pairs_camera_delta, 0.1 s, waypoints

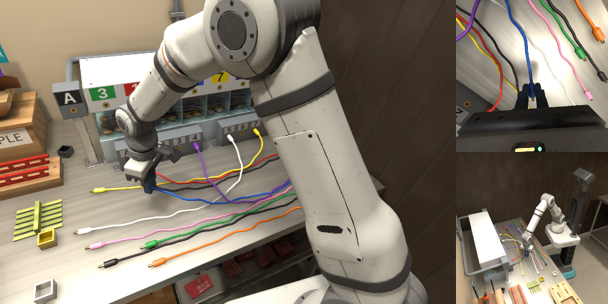R -212 93 700, -8 75 65, -24 62 -74, 13. Base. Camera 615, 7 -75 -65

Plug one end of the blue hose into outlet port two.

position x=+6 y=-13 z=+15 rotation rx=-0.6 ry=+7.0 rz=+6.0 grip=-13 | base forward=+1 left=+0 turn_left=+0.0
